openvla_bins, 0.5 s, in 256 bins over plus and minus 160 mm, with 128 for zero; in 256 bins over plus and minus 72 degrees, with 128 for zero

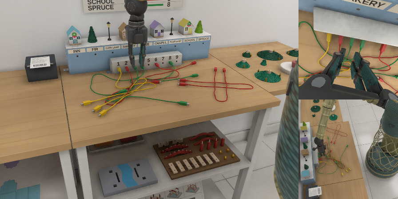R -53 -166 1113, -1 86 51, 97 -11 22, 26. Camera 1299, 2 -86 -51

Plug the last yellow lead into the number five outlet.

121 140 69 127 192 166 59
